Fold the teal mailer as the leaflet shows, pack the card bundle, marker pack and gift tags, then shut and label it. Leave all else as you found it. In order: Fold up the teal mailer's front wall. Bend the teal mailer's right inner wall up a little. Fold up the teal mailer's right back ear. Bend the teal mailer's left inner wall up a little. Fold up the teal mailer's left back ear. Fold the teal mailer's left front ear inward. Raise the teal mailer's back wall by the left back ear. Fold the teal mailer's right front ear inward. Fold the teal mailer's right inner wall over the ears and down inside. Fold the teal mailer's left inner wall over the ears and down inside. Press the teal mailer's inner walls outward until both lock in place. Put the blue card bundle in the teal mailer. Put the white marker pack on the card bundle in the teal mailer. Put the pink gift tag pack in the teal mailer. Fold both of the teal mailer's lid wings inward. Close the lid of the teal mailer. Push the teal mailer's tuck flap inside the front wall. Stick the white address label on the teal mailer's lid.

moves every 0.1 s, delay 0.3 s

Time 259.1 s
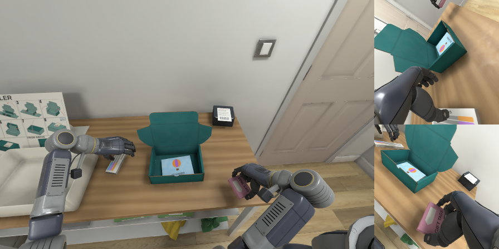C544 R552642314479598497464495593048t516504624i516589626m506545563r490543556l478542551e524633253 L429645349499594533402506481071t515496624i521411625m504410625r488410621l472408608e411623262

L482504516503516503500
L489501510502510502500
hold
hold
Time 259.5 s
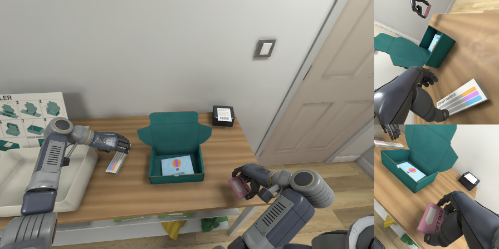C544 R552642314479598497464495593048t516504624i516589626m506545563r490543556l478542551e524633253 L419647358505593536401501511071t515496624i521411625m504410625r488410621l472408608e406612273

hold
hold
hold
R501500500 L501500499
